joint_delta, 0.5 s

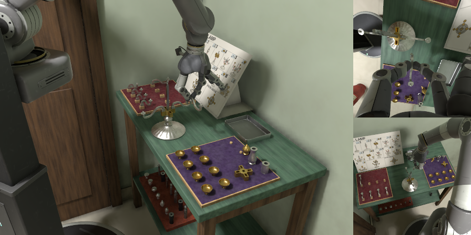R joints 66 46 27 106 -31 41 -10, 453 -347 179, 6 11 -99, 86 -50 0, 0, tips 0 -13 175, 30 123 159, 0 10 178, -30 125 156. Torso joints 919. Base. Camera -516 -772 712, 77 38 -51, 44 -90 -1

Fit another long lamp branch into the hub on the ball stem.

R501495495508504492512500t500517492i500499500m500472484r500500500 B500500500
